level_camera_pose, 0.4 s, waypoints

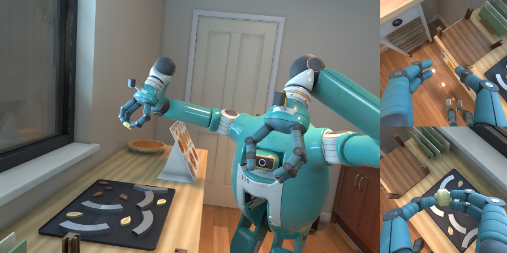R -182 160 832, -40 84 -38, -71 -2 71, 25, tips 0 -23 129, 12 19 130, -12 19 130. L 164 151 495, -37 84 -40, -72 1 69, 44, tips 0 31 146, 12 -30 146, -12 -30 146. Base. Camera 496, 2 17 99, 99 -10 0
R454540458460584462429498571025t500500500i500500500m500500500 L541538374463584460428501569044t500500500i500500500m500500500 B500500500

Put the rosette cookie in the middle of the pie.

R454540458460584462429498571010t500504498i500498499m500498499 L541538374462584460428500569044 B479479472
